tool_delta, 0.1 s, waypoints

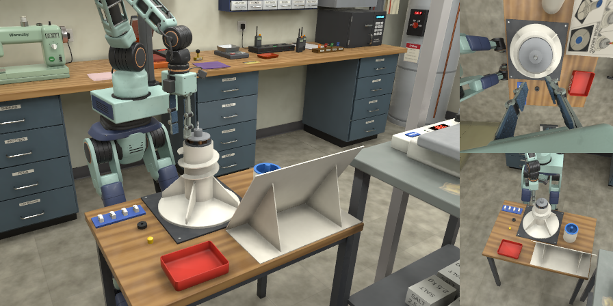R -150 437 1178, 0 100 -1, 76 0 -64, 46. Base. Camera 737, 1 40 92, 100 -1 0

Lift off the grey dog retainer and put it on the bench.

R554512483500501516500 B500500500
